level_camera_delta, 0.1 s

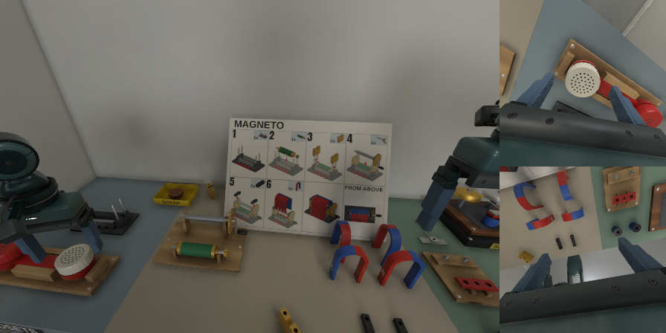R 314 210 210, 0 100 0, 99 0 -12, 110. L -359 340 271, 0 100 1, -97 1 -23, 90. Base. Camera 1240, 0 49 87, 100 0 0

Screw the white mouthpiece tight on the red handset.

R500500500 L503460492505500501500 B500500500
